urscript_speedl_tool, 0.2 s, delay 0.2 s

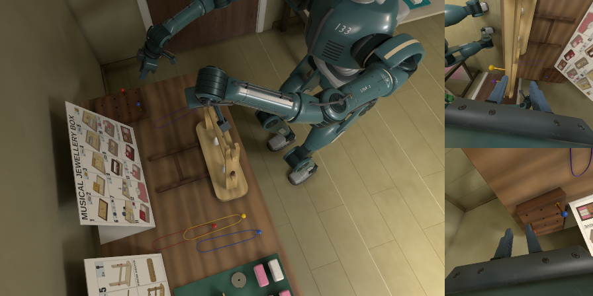R -334 976 809, -49 87 -7, 13 0 -99, 26. L -52 711 486, -10 91 41, -98 -1 -21, 44. Base. Camera 1097, -1 90 44, 100 2 0

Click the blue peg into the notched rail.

speedl(in_tool([0.000, 0.000, 0.000, 0.00, 0.00, 0.00]), a=5) # right
rq_move(194) # right
speedl(in_tool([0.000, 0.000, 0.000, 0.00, 0.00, 0.00]), a=5) # left
rq_move(152) # left
set_base([0.013, -0.061, 0.40])
